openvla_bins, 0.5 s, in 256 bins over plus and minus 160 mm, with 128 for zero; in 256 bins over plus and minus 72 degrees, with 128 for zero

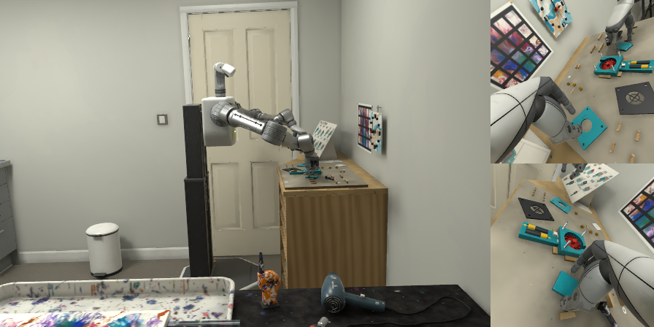R 378 59 2415, 4 98 18, 50 -18 85, 34, tips 13 16 135, 16 85 136, 7 47 80, -11 44 71. L 360 -110 2759, 4 98 18, -81 -8 59, 12, tips 15 -30 134, 16 -71 135, 7 -47 80, -11 -44 72. Base. Camera 1437, -4 -98 -18

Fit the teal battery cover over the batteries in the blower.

128 133 129 128 128 128 70 129 131 128 128 124 128 128 128 128 128 128 128 128 128 128 128 128 128 31 128 128 128 128 128 128 128 128 128 128 128 128 128 128 128
